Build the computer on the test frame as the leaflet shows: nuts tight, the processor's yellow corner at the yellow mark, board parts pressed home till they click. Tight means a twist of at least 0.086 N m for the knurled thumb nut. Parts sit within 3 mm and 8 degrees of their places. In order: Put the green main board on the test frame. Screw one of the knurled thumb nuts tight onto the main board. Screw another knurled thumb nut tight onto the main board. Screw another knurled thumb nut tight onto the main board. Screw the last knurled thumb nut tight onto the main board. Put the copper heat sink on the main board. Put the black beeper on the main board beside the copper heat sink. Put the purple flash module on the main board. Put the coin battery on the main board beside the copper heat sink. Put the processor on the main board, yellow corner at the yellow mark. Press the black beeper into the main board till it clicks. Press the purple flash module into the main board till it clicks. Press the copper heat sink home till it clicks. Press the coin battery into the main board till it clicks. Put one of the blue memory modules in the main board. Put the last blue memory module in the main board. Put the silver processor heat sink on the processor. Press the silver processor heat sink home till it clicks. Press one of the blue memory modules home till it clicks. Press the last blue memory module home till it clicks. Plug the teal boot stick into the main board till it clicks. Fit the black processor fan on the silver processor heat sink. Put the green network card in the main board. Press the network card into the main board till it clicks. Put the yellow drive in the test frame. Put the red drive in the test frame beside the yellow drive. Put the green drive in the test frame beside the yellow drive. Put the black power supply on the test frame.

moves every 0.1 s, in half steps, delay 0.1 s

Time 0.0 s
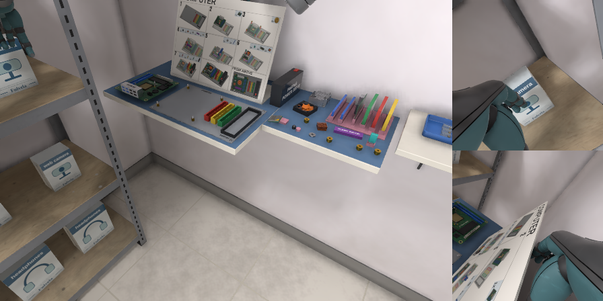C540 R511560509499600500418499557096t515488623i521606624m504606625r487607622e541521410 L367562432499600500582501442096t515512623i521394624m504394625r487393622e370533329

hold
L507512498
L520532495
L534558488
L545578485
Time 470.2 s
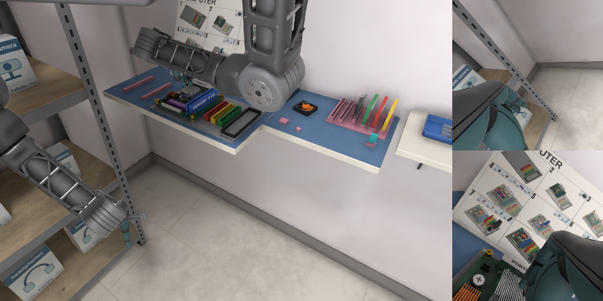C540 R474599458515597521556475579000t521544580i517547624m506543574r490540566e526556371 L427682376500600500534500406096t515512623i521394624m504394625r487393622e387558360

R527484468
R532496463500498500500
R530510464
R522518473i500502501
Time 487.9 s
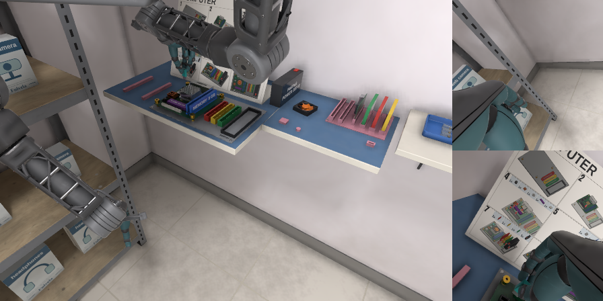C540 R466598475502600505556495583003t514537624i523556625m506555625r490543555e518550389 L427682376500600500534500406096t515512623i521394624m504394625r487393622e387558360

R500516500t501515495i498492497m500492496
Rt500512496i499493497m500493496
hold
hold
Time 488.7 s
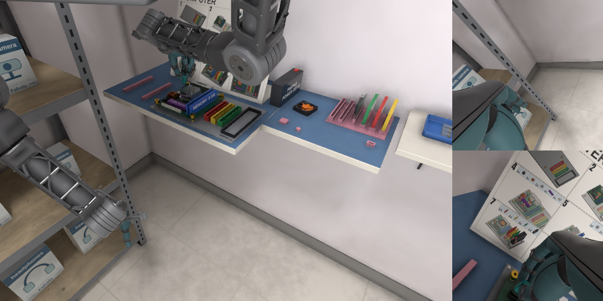C540 R466603475502600506555494583004t514537624i523556625m507555625r490543555e518551388 L427682376500600500534500406096t515512623i521394624m504394625r487393622e387558360

R498510499
R498510499
Rt500513495i499492497
Rt501515495i498491497m499492496
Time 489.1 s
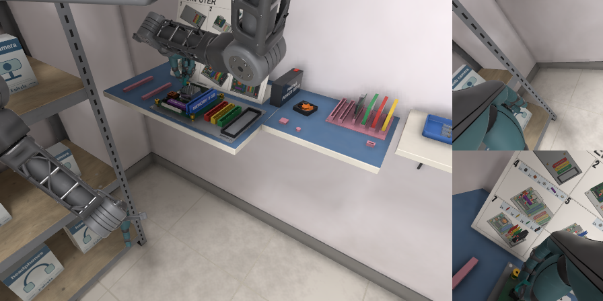C540 R465604475501600506555494583004t514537624i523556625m507555625r490543555e517551388 L427682376500600500534500406096t515512623i521394624m504394625r487393622e387558360

R501506498t501517494i498491496m499491495
Rt501518493i498491496
Rt502522491i498489495m499489494
R502512494t503528488i497486494m499487493
R501518490m499486493
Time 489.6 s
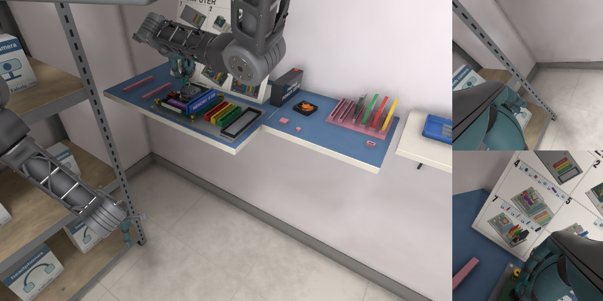C540 R465604475501600506555494583003t514537624i523555625m506554625r490543555e517551388 L427682376500600500534500406096t515512623i521394624m504394625r487393622e387558360

R503518490500500500500
Rt504528487
hold
hold
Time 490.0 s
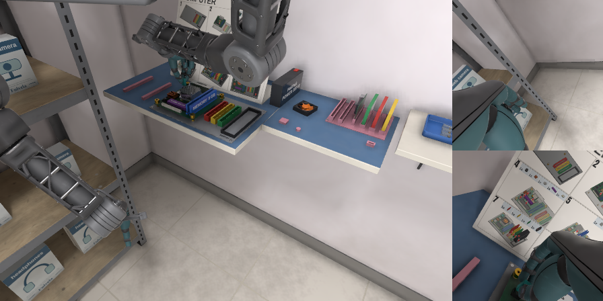C540 R465604475501600507555493583003t514537624i522555625m506554624r490543555e518551387 L427682376500600500534500406096t515512623i521394624m504394625r487393622e387558360

R506522491
R509526488
Rt505529487
hold
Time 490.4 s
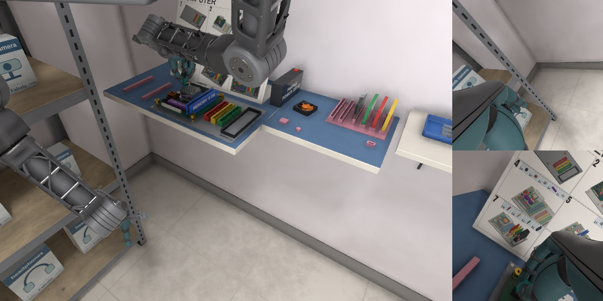C540 R465605475501600508555493583003t514537624i522555625m506554625r490543555e518551387 L427682376500600500534500406096t515512623i521394624m504394625r487393622e387558360

hold
R507530489
R509534488
hold
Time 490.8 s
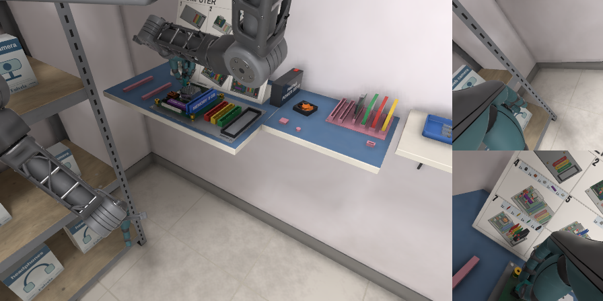C540 R465605475501600508555493583002t514537624i522555625m506554625r490543555e518552387 L427682376500600500534500406096t515512623i521394624m504394625r487393622e387558360

R508532486
R507532487
hold
R507530487t505527488i499487495
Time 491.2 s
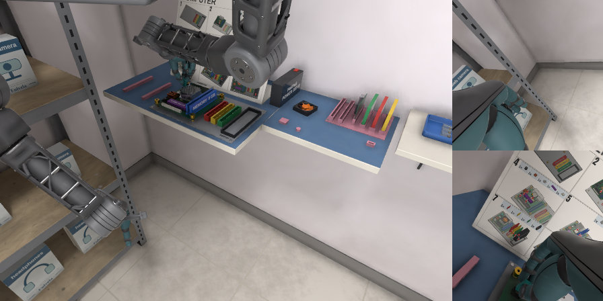C540 R466605475501600508555493583002t514537624i522555625m506554625r490543555e518552387 L427682377500600500534500406096t515512623i521394624m504394625r487393622e387558360

R504518493498500499500t504525489i499489495m499488494
R501506496500500500500t504523490i499490496
R501504498t504522491i497491497m499489495
R500504500t503516494i498493497m499491496
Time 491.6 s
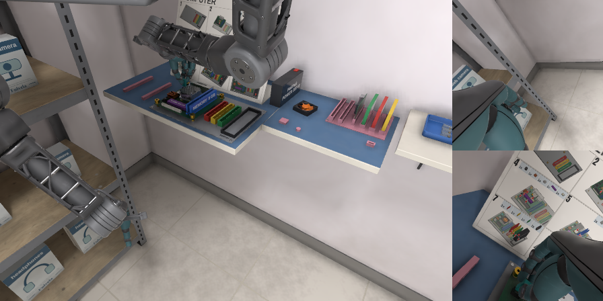C540 R466605475500600508555493583002t514538624i524555624m506555625r490543555e518552387 L427682376500600500534500406096t515512623i521394624m504394625r487393622e387558360

Rt501506499i499497499m500497499
Rt500499500i501500500m500501500
Rt500497500i500503500m500503500
Rt500497500i500504500m500504500
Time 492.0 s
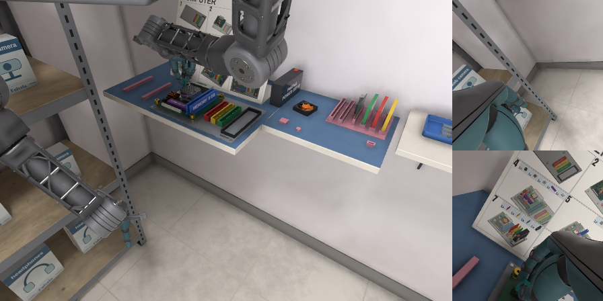C540 R466605475501600508555493583006t514535624i524556625m506557625r490543555e518552387 L427682376500600500534500406096t515512623i521394624m504394625r487393622e387558360

hold
Rt500499500
Rm500502500r500499503
Rt501499500i500501500r500499505
